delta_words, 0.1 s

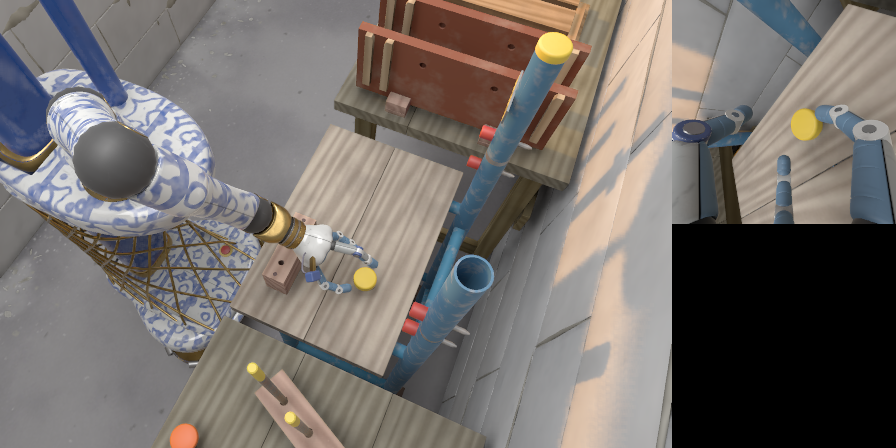R 38 967 359, 79 58 -21, -56 82 15, 80, tips 0 -48 146, 41 24 147, -41 24 147. Base. Camera 1869, -1 90 43, 100 1 0

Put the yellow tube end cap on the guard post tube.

R right 10 down 18 near 4 ccw 1 open 1t500500500i500500500m500500500 B500500500
